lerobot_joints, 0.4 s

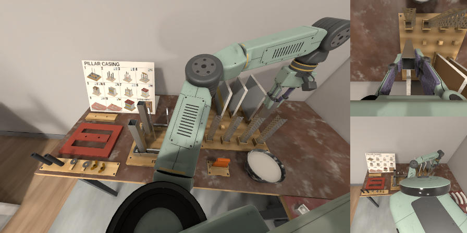R joints 28 113 86 68 70 102 103, 478 -538 200, 0 0 -100, 37 93 0, 27. Torso joints 612. Base. Head -17 47. Camera 232 -24 529, 65 -20 -73, -30 -95 0
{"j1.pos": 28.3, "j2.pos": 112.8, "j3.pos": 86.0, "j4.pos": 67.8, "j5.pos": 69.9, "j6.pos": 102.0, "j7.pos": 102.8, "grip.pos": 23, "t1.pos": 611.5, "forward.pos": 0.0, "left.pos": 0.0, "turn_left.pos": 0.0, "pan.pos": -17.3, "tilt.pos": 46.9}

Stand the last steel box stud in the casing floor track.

{"j1.pos": 26.5, "j2.pos": 116.5, "j3.pos": 83.1, "j4.pos": 66.2, "j5.pos": 67.7, "j6.pos": 106.2, "j7.pos": 104.3, "grip.pos": 12, "t1.pos": 611.5, "forward.pos": -0.1, "left.pos": 0.2, "turn_left.pos": 0.0, "pan.pos": -17.3, "tilt.pos": 46.9}
